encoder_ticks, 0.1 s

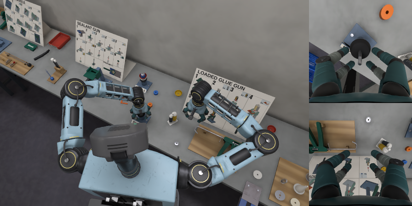R joints 91 62 -82 120 95 -97 -12, 411 -226 213, 0 1 -100, 34 94 1, 46, tips 19 -31 131, 19 32 131, -19 31 131, -19 -31 131. L joints 110 18 -129 100 -73 56 0, 444 69 75, 0 0 -100, 34 -94 0, 50, tips 19 33 131, 19 -34 131, -19 -22 129, -19 22 129. Torso joints 655. Base. Camera -108 -141 1180, 50 11 -86, 15 -99 -5
3089,2759,1115,3410,3131,941,1908,46,19,-31,131,19,32,131,-19,31,131,-19,-31,131,3303,2256,579,3183,1214,2688,2044,50,19,33,131,19,-34,131,-19,-22,129,-19,22,129,655,0,0,2048

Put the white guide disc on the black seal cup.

3058,2908,1117,3439,3111,957,1786,46,19,-31,131,19,31,131,-19,31,132,-19,-31,131,3312,2260,583,3188,1220,2696,2041,60,19,37,131,19,-38,131,-19,-36,131,-19,36,131,655,0,0,2048
